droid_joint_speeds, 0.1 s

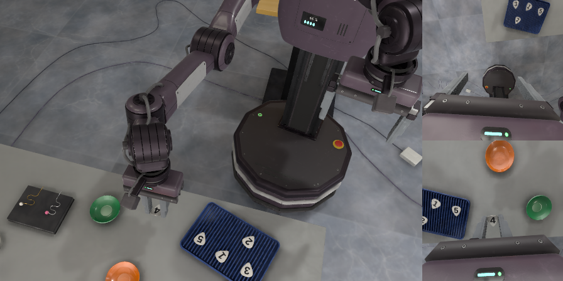R joints 74 -2 5 30 -40 -95 27, 742 -167 65, 17 3 -99, 21 -98 1, 25. L joints 152 8 -139 76 -81 66 134, 513 142 285, 0 0 -100, 0 -100 0, 110. Torso joints 549. Camera 981 84 788, -52 -26 -82, -45 89 0

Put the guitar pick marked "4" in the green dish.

[0.08, 0.36, -0.14, -0.19, 0.22, 0.43, -0.25, 0.79, 0.00, 0.00, 0.00, 0.00, 0.00, 0.00, 0.00, 0.00, 0.000]
